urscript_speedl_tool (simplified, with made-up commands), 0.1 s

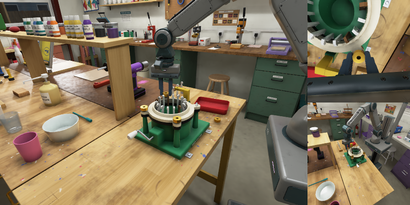R 39 309 712, 0 100 1, -96 0 27, 26. Camera 1312, -2 44 90, 100 4 0

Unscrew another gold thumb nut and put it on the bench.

speedl(in_tool([0.000, -0.001, 0.000, -0.07, -0.04, -2.11]), a=5)
rq_move(255)
